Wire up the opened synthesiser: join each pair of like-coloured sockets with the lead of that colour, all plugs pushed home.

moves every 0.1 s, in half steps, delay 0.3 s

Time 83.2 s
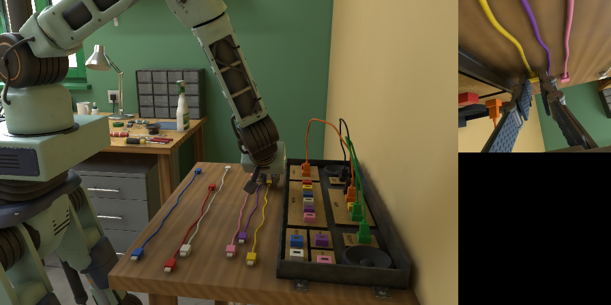C517 R526595483516565574402501521015e474473415

hold
R500476500484500504500
R498450498467500506500
R496436501453498508500
R498440498447498511500
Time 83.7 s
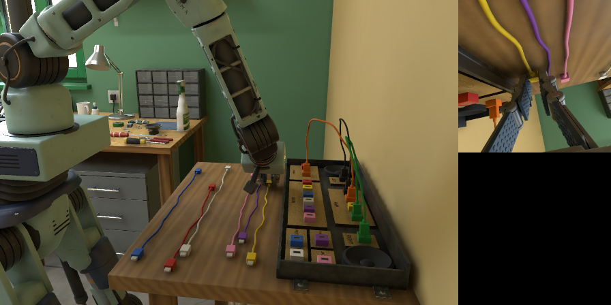C517 R526595482516566574402500521015e474473415

R505454493445500511500
R507470493443500511500
R509484491443500509500
R511490489443500509500
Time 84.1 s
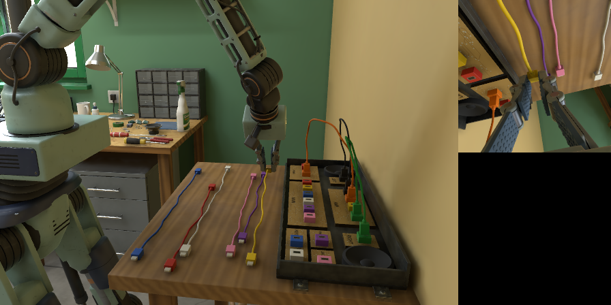C517 R526582481511587547402501520015e466453439

R508494487443498509500
R510494485441498510500
R510492485441500510500
R510492487441500510500
